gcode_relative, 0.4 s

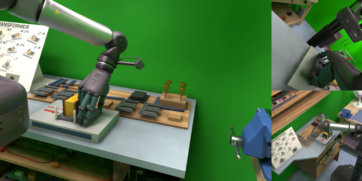R 459 -29 45, 1 16 -99, -100 -1 -1, 91, tips 13 4 125, 21 112 122, 3 110 125, -10 40 66, -21 39 59. Base. Camera -103 -341 361, 89 29 -34, 33 -94 6

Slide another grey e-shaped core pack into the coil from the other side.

G91 G1 X0.1 Y3.2 Z0.5 A0.0 B0.0 C0.0 S75.9
M100 (thumb) -0.8 0.1 0.1
M100 (index) -0.7 -3.2 0.9
M100 (middle) -0.3 3.9 -0.7
